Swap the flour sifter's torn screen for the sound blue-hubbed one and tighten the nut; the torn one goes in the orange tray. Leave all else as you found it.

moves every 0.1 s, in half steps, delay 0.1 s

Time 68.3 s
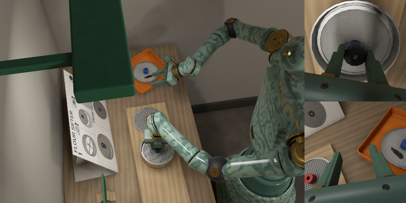C557 R497854509419558509511500599048e591815556 L504869428500600500599500488034e558817381

L501508499499618499500
L501508499499620499500
L501508499499620499500
L501508499499620499500
L501508499499620499500
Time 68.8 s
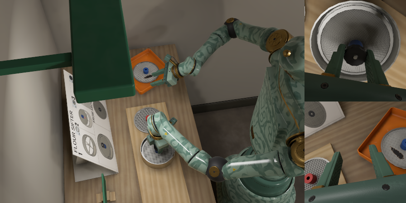C557 R497854509419558509511500599048e591815556 L504869428500600500534500406034e558816381

L501508499499618499500
L501508499499618499500
L501508499499620499500
L501508499499620499500
L501508499499612499500
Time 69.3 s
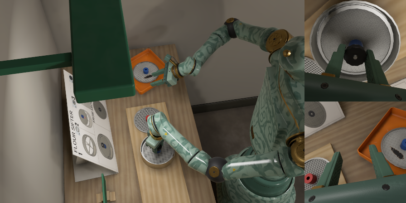C557 R497854509419558509511500599048e591815556 L504869428500600500432500427034e558816380

L501508499499570499500
L501508499499526499500
hold
hold
L501506499500478500515
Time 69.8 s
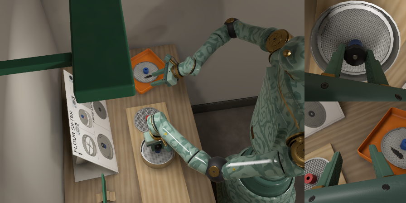C557 R497854509419558509511500599048e591815556 L504869428500600500404500472034e558816380

L501504499500452500500
L500502500500420500500
L501498501500394500500
L503498500499382501500
L501500499499382501500
